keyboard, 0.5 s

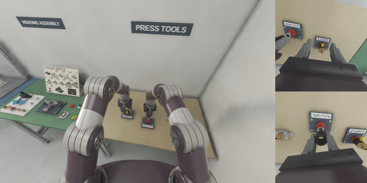R 93 741 487, 0 100 0, -100 0 -9, 35. L -87 667 472, 1 100 1, -98 0 18, 60. Base. Camera 868, 0 70 71, 100 0 0

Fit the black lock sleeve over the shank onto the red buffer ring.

R> d3 f24 x10
